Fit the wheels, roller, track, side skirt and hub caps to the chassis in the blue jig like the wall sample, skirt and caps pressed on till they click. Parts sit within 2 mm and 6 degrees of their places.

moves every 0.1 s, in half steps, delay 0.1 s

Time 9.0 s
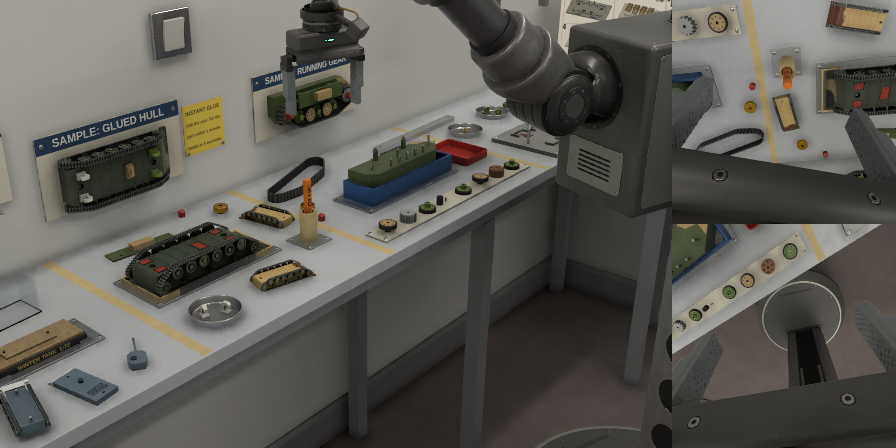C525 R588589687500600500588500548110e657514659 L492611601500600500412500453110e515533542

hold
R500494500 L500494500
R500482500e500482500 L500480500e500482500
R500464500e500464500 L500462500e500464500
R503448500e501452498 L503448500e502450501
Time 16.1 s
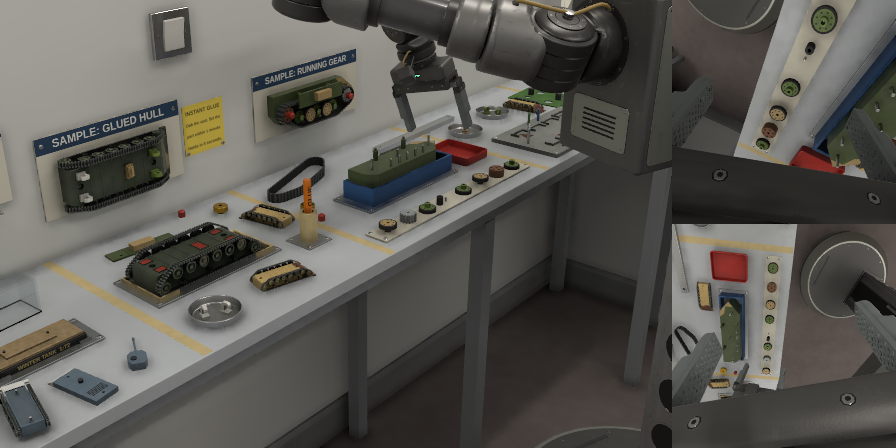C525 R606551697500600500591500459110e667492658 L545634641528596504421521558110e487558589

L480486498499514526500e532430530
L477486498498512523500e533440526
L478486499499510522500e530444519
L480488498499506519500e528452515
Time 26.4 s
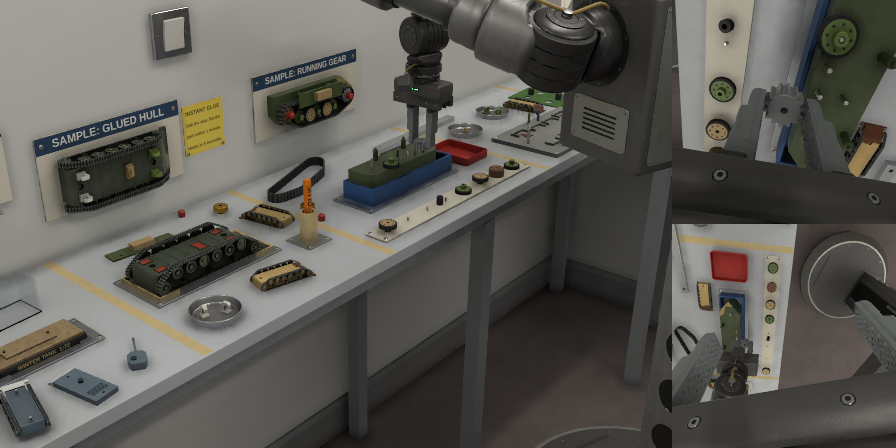C525 R606551696500600500591500460110e667493658 L540649665500600499426501568030e501555622

L525480602
L522486590
L514504559
L508522533
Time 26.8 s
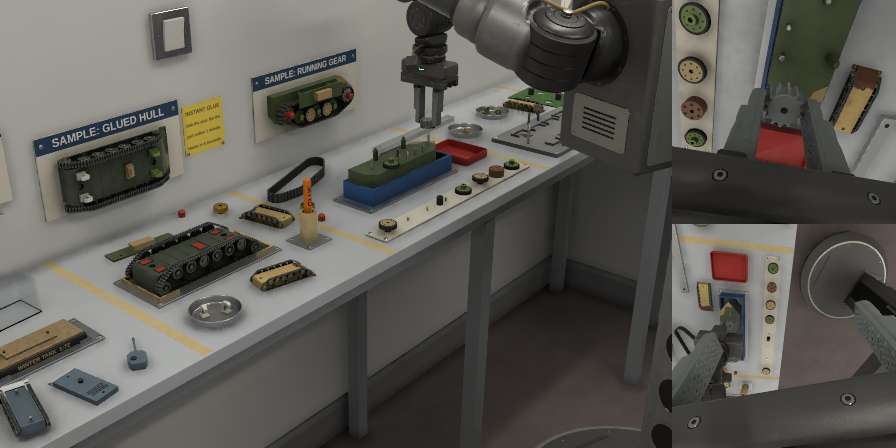C525 R606551697500600500591500459110e667493658 L545646685500600499426501568030e515554637

L502522511
hold
hold
hold
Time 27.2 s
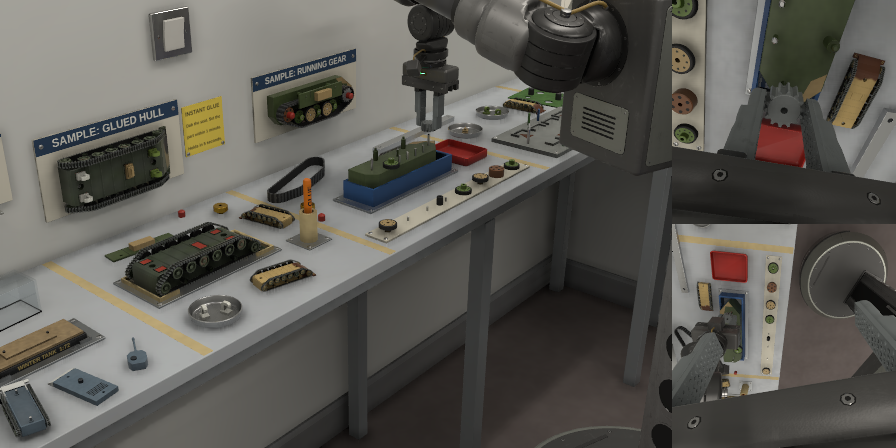C525 R606551697500600500591500460110e667493658 L545649687500600500427500568030e515556639

L501500498
hold
hold
L500504500
L502508501
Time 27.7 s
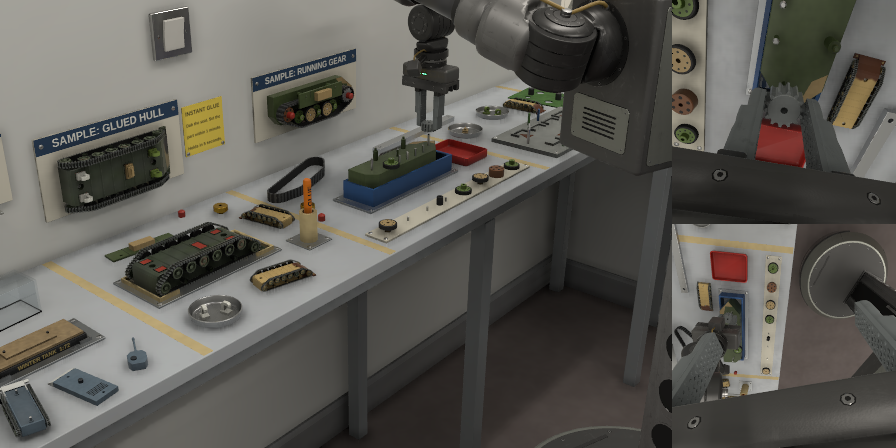C525 R606551697500600500591500459110e667493658 L545649687500600500426500568030e515557639

L502514501
L500518500e502506504
L500524500
L500526500
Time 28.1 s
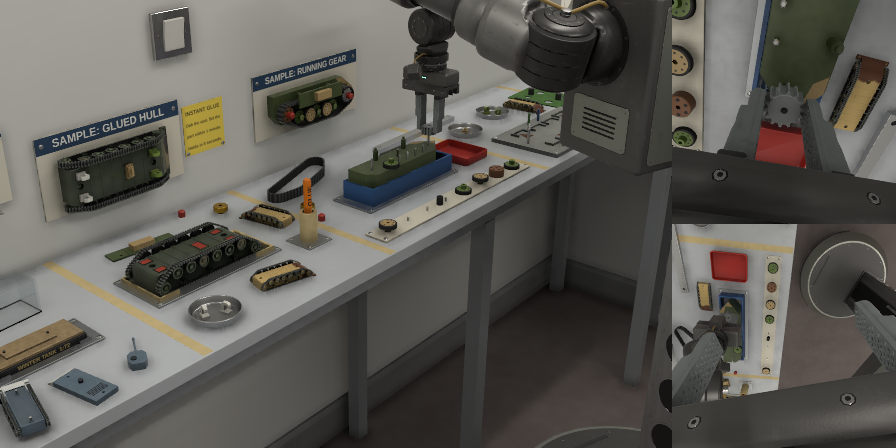C525 R606551697500600500591500459110e667493658 L545651687500600499426500568031e516558639

L501530498
L500526500
L500516500
L500506500
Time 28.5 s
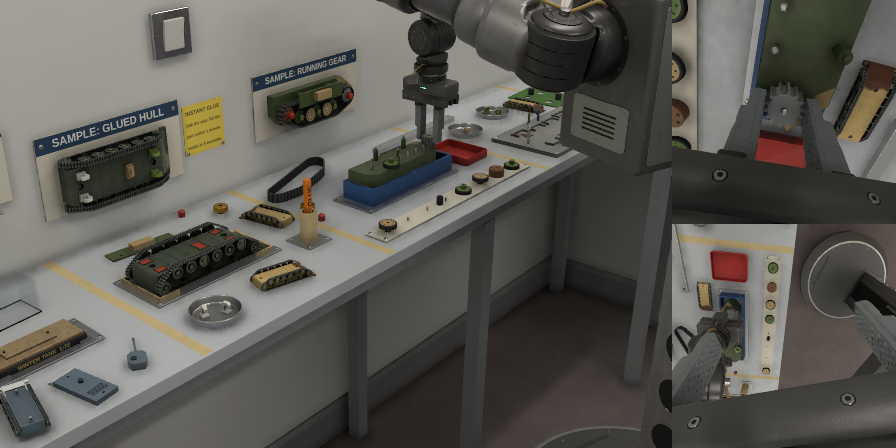C525 R606551697500600500591500459110e667493658 L546656687500600500426500568030e515561640

hold
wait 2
L500500500500500500512
hold
hold
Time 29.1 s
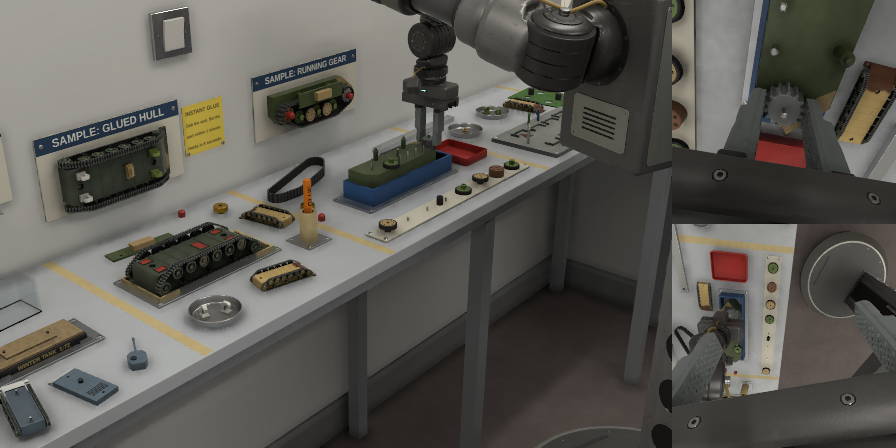C525 R606551697500600500591500459110e667493658 L546657687500600500426500568033e515562640

hold
L502488501
L503468500
L516458502
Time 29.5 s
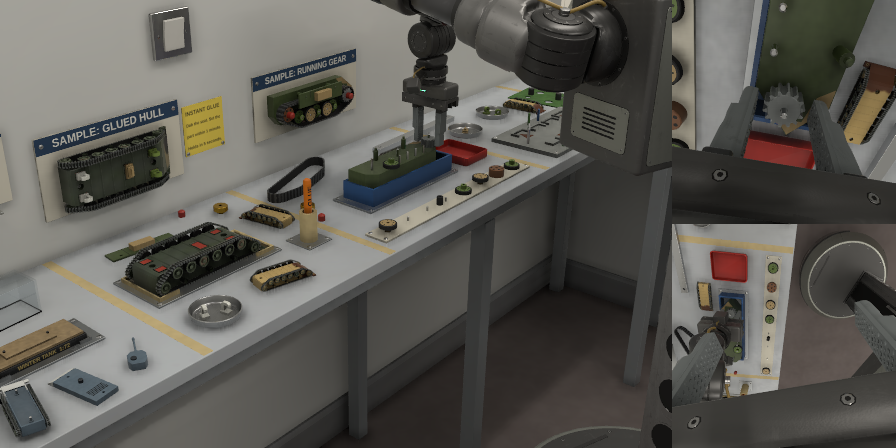C525 R606551697500600500591500459110e667493658 L546657687500600500426500568042e515561640

L536468504
L567488506
L592506509e553502543
L608524511e568510553
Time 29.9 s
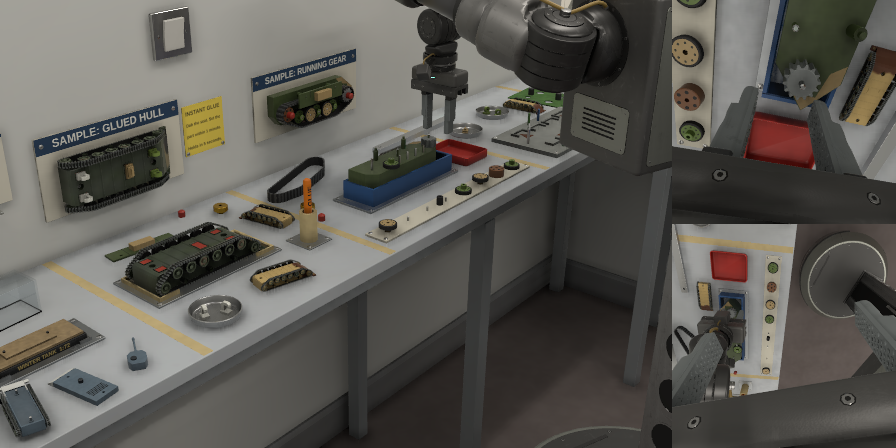C525 R606551696500600500591500459110e667493658 L555651688500600500426500568042e522558645

L609534512e569526554
L609542512e575534554
L608546511
L597548508
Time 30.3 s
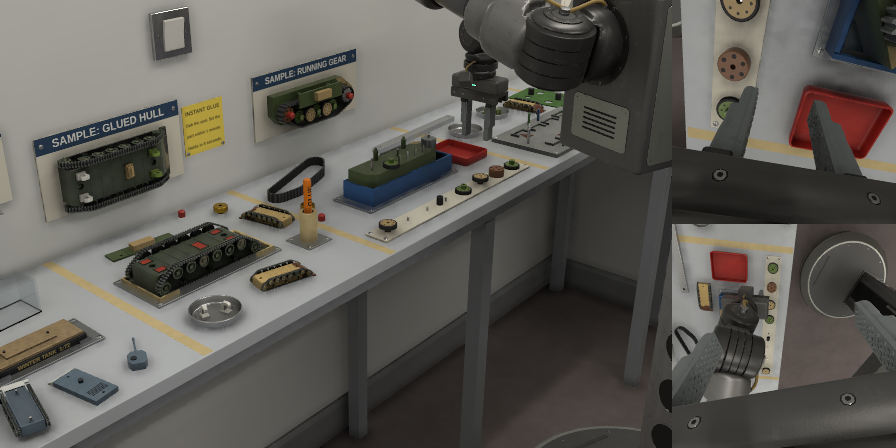C525 R606551697500600500591500459110e667492658 L574657690500600500426500568042e533562653

L581548507
L555550505
L527548504
L507536500
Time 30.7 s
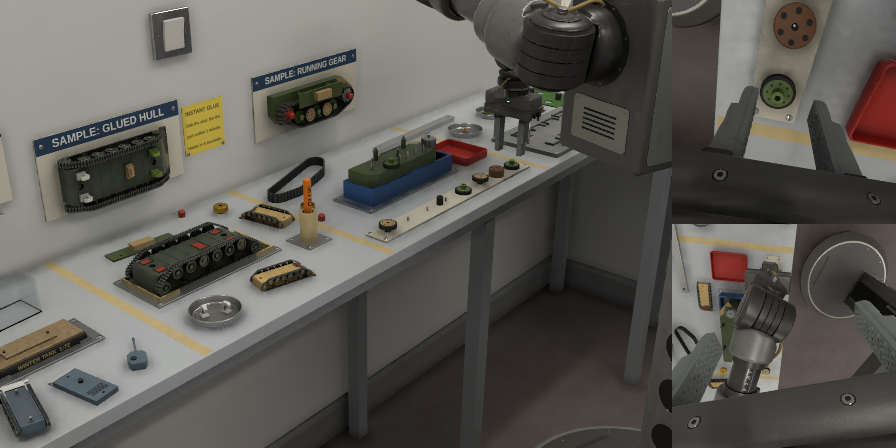C525 R606551697500600500591500460110e667493658 L591668691500600500426500568042e546572661

L498518499
hold
L500500500
hold
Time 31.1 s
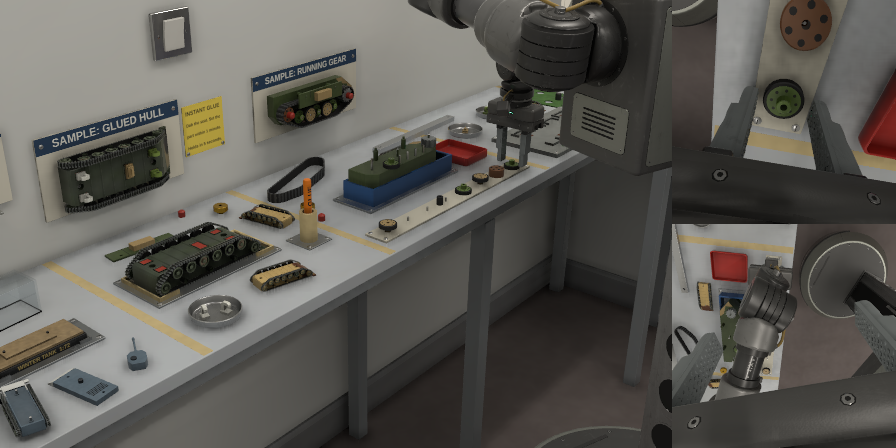C525 R606551697500600500591500460110e667493658 L591671691500600500426500568042e546574661

L500500500500500500466
hold
hold
hold
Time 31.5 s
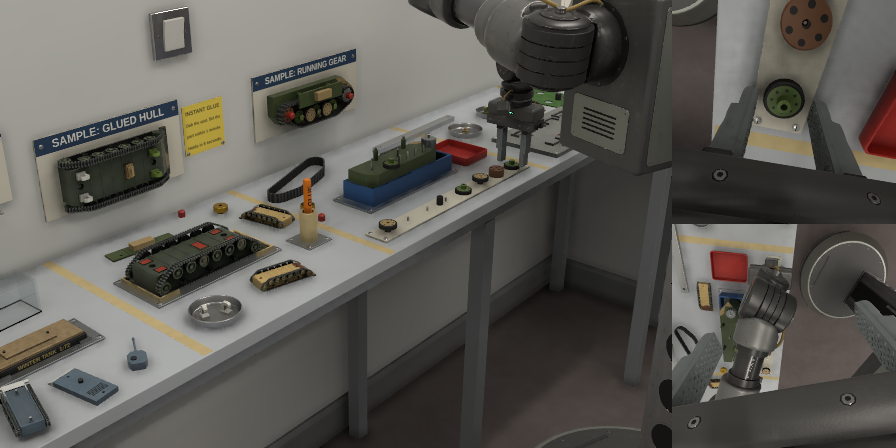C525 R606551697500600500591500459110e667493658 L591671691500600500426500568035e546574661

hold
hold
L500496500
L500478500
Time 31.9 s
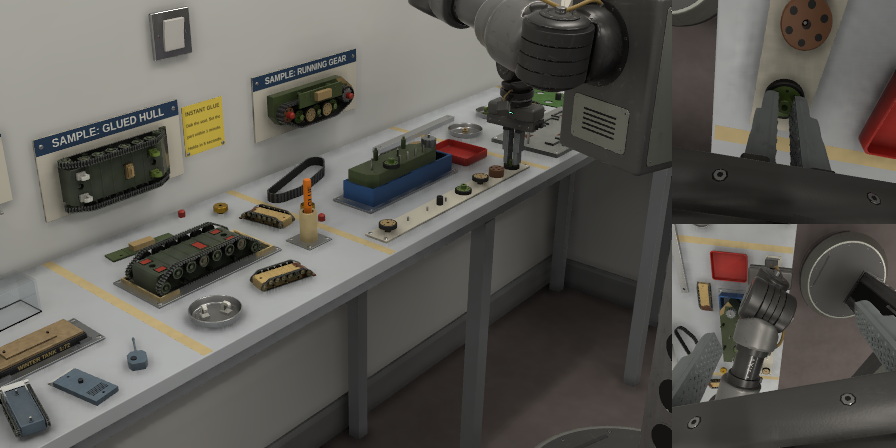C525 R606551697500600500591500459110e667493658 L591671691500600500426500568011e546574661

L495460497500500500497
L474450489500500500497
L449450478500500500497e450456474
L423452467500500500497e427454460
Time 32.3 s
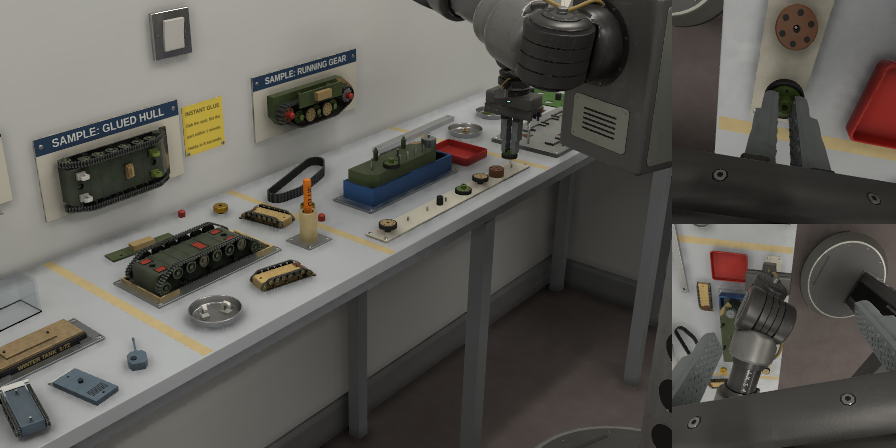C525 R606551697500600500591500459110e667493658 L586662689500600500426500568011e541567658

L406454460500500500497e416458449
L397456455e407464438
L397456455e413462433
L398460457e418468429
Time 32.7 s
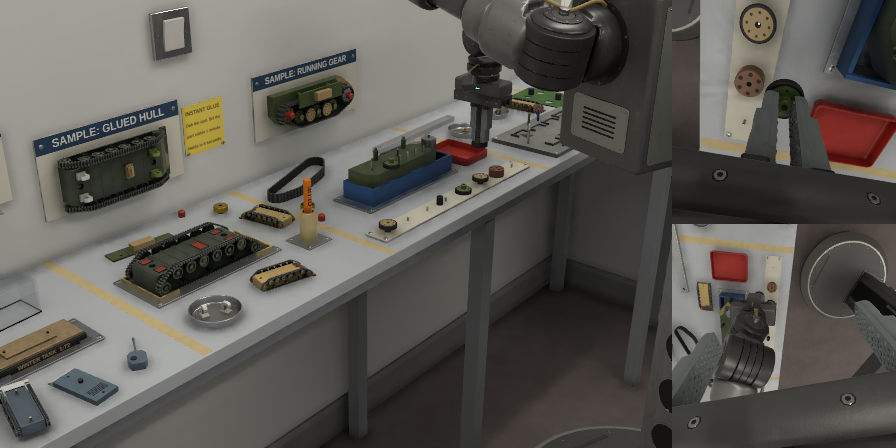C525 R606551697500600500591500460110e667493658 L567654681500600500426500568011e523559646

L395464457e423470425
L395472454e425480422
L392478455e431484418
L400484458e440490423
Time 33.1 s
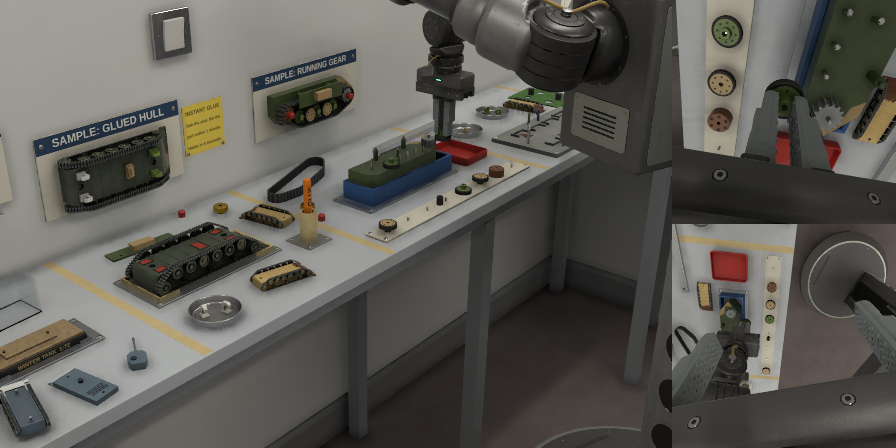C525 R606551697500600500591500459110e667492658 L549648673500600500426500568011e512555635

L415492464e453494435
L446508476
L471524489
L490522497
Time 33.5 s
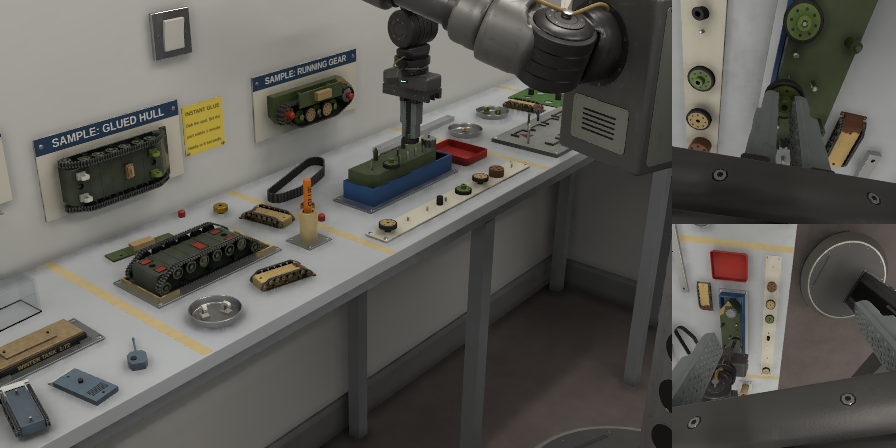C525 R606551696500600500591500460110e667493658 L534648667500600500426500568011e502554621

hold
hold
hold
hold
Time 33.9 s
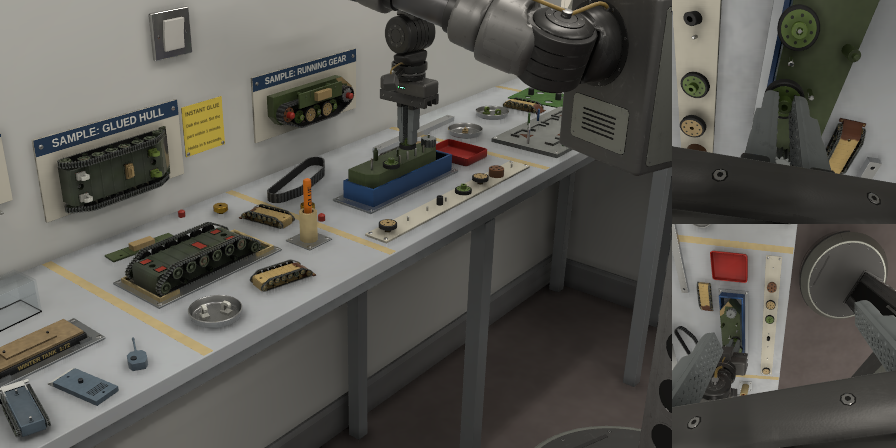C525 R606551697500600500591500459110e667493658 L533650667500600500426500568011e501556621

hold
L500504500
L500508500
L501514498
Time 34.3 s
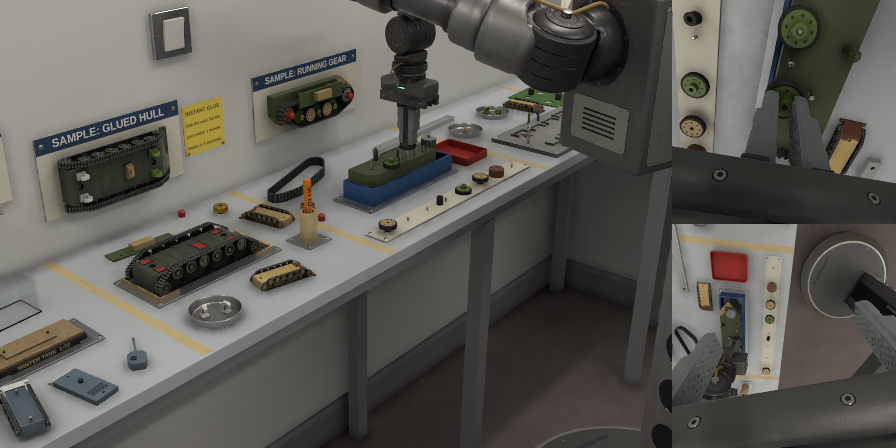C525 R606551697500600500591500459110e667493658 L533650667500600500426500568011e501556621

L501518498
L500526500
L500528500
L500520500
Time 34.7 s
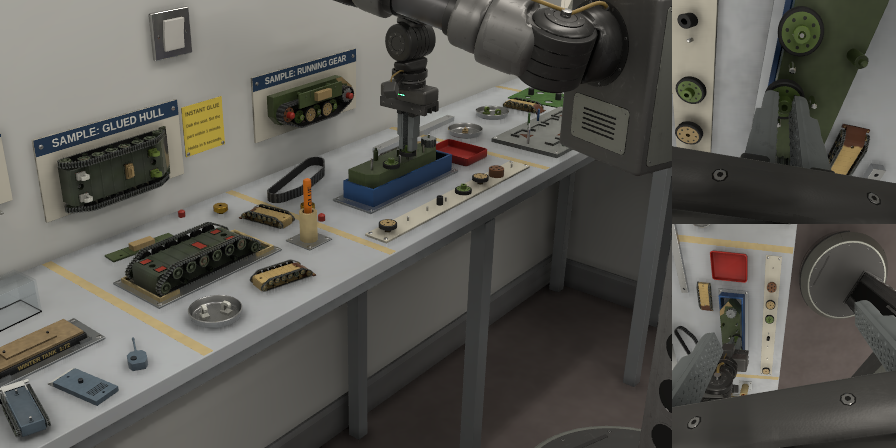C525 R606551697500600500591500459110e667493658 L533654667500600500426500568011e501559622

hold
hold
hold
hold
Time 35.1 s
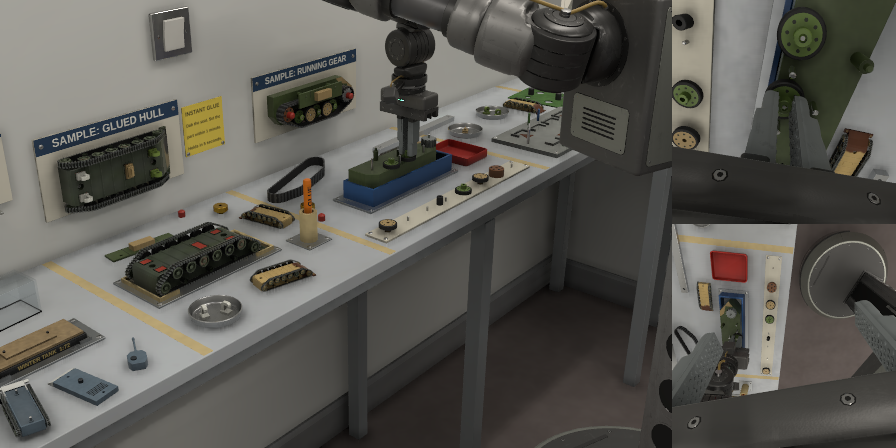C525 R606551697500600500591500459110e667493658 L533656667500600500426500568011e500561623

L500500500500500500512
hold
hold
hold
L500496500
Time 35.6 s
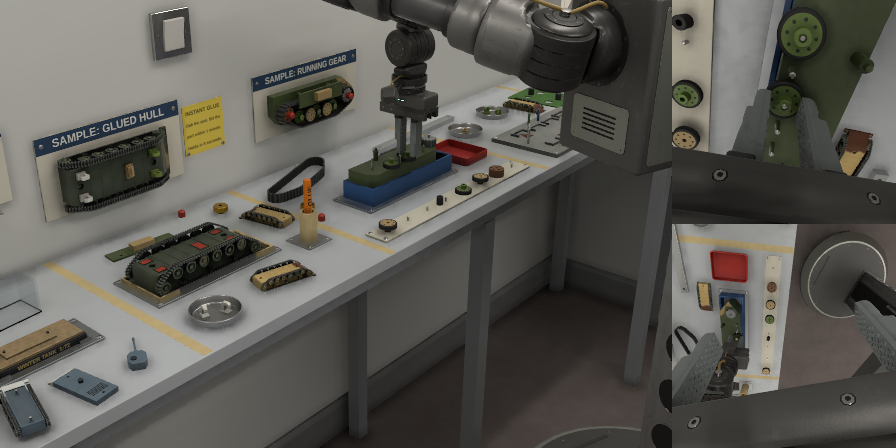C525 R606551697500600500591500459110e667493658 L533656667500600500426500568023e500561623

L503482500
L507466497
L525468493
L544484487
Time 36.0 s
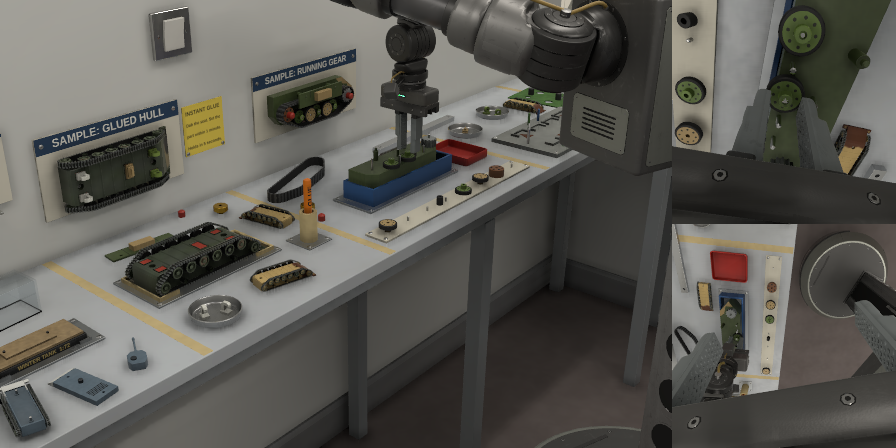C525 R606551697500600500591500459110e667493658 L534652667500600500426500568023e501558622

L568508480
L583528473e527514544
L591548472e536524556
L585558475e535540557
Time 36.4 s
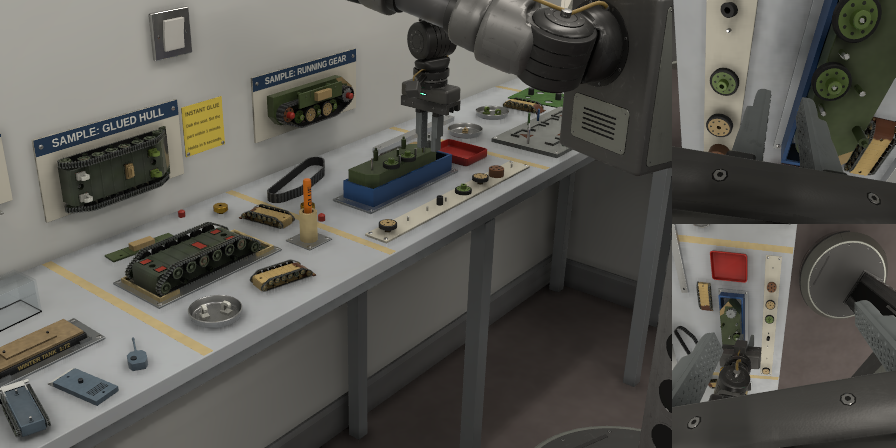C525 R606551697500600500591500459110e667492658 L545653663500600500426500568023e504559627

L570564478e534550552
L549562483
L527556490
L510542497
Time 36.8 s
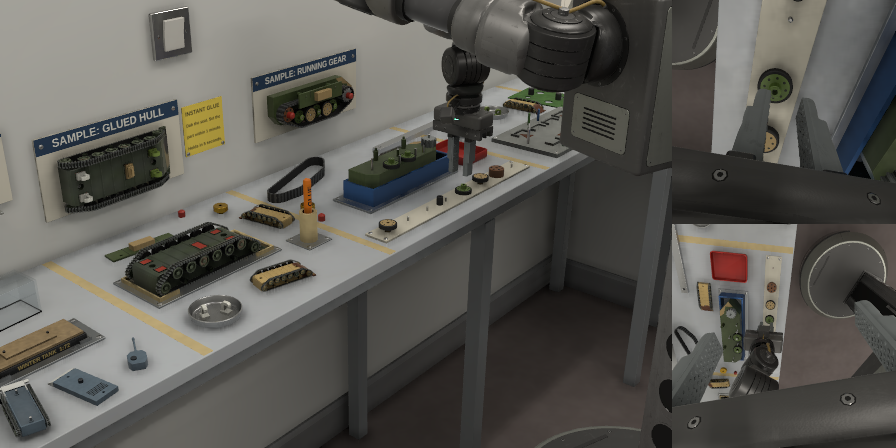C525 R606551697500600500591500459110e667493658 L560667658500600500426500568023e512570638

L501524498
L500508500
hold
L500500500
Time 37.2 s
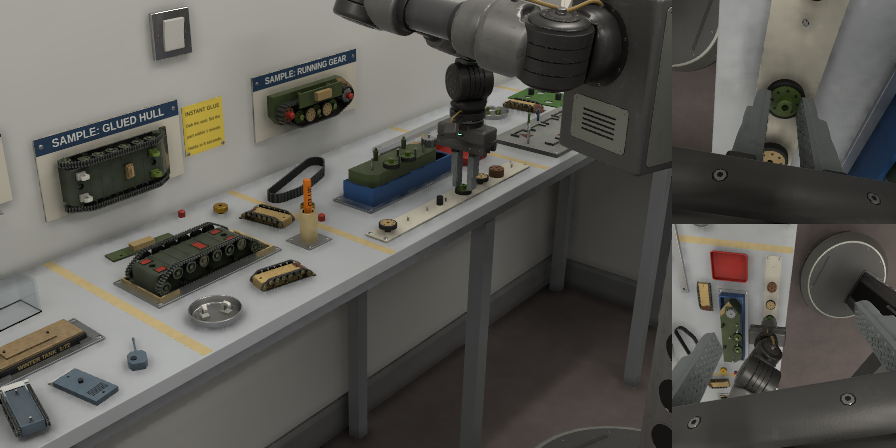C525 R606551697500600500591500460110e667493658 L561671658500600500426500568023e512572639

hold
L500500500500500500486
hold
hold
hold
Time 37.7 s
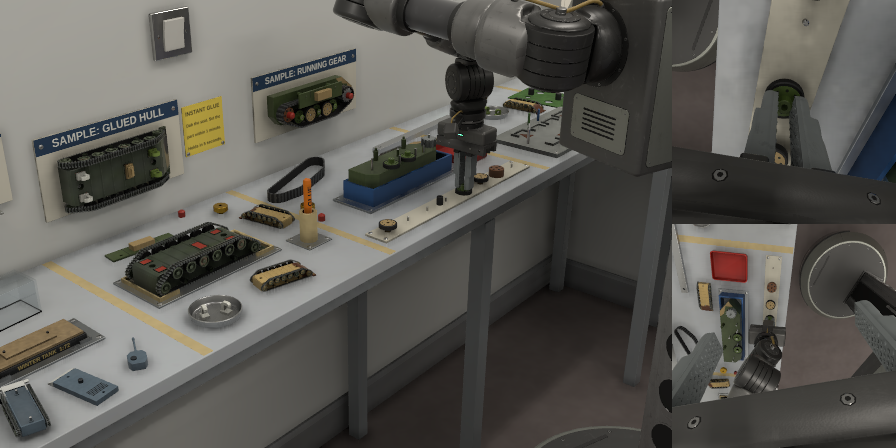C525 R606551697500600500591500459110e667493658 L561671658500600500426500568011e512572639

L500500500500500500497
L500500500500500500497
L500490500500500500497
L500474500500500500497
L494456505500500500497
L484444516
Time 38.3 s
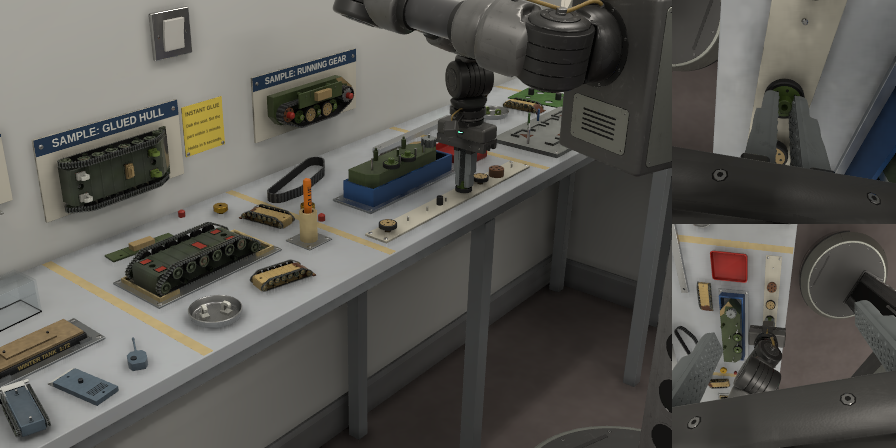C525 R606551697500600500591500459110e667493658 L561669658500600500426500568011e511571638

L469436529
L457432543
L447434550e490446473
L443438555
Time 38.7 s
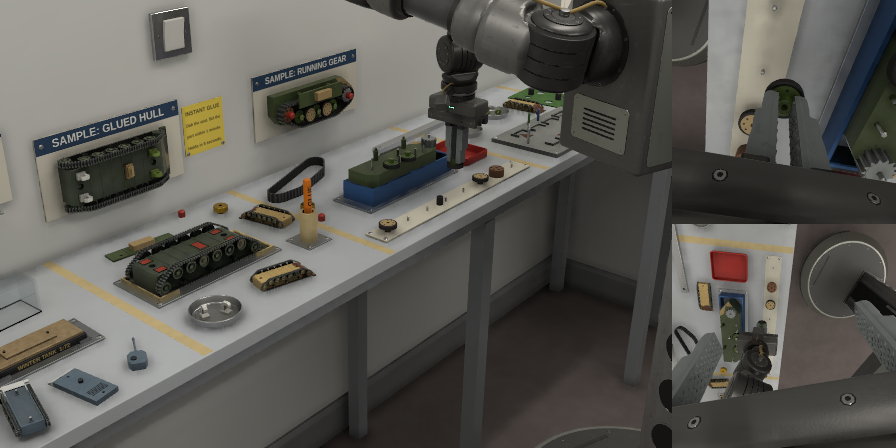C525 R606551697500600500591500459110e667493658 L555657663500600500427500568011e509562634

L444452554
L452470547
L463492535
L479512519
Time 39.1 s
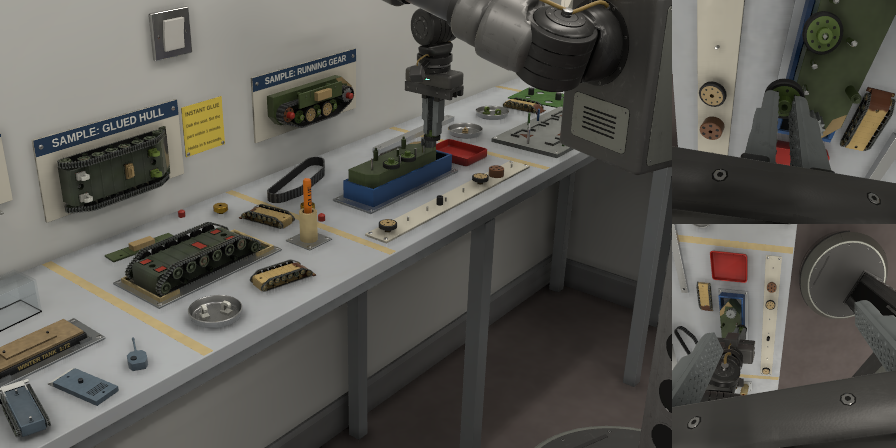C525 R606551697500600500591500459110e667492658 L545647674500600500426500568011e508555631

L491520509
L499514502
hold
hold
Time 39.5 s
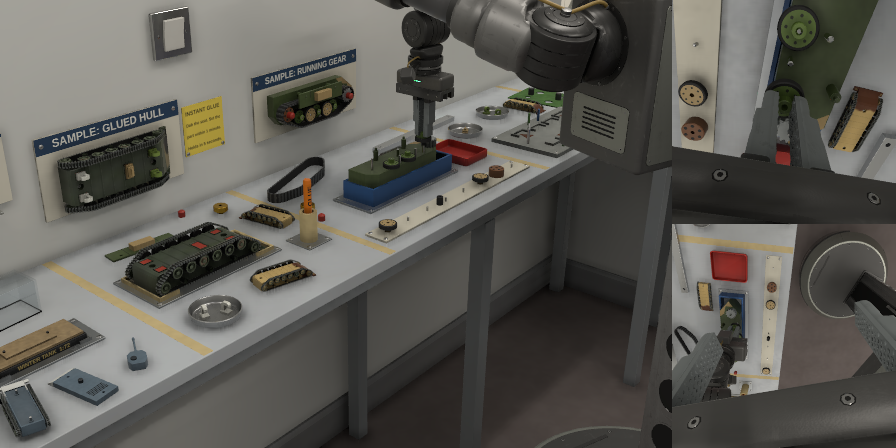C525 R606551697500600500591500459110e667492658 L542650677500600500426500568011e508557632

hold
L500504500
L500508500
L501514498
